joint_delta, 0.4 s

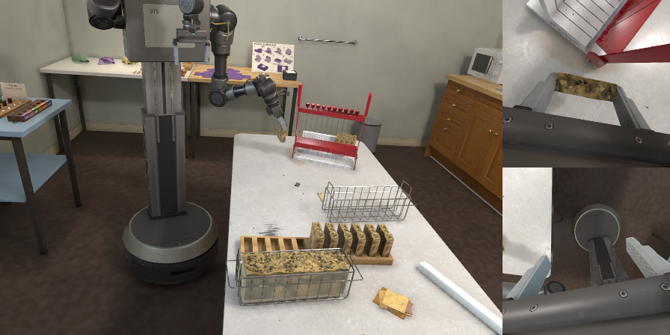R joints 129 -8 -98 121 -57 26 -137, 311 44 495, 0 0 -100, 0 -100 0, 110. L joints -12 -1 51 126 -54 -94 80, 258 524 175, 13 45 -88, 96 -26 0, 78. Torso joints 896. Base. Camera 1709 -330 750, -81 39 -44, 40 91 7

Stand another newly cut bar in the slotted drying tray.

R498504498501500499497500 L501503492500497494509488 B546497433
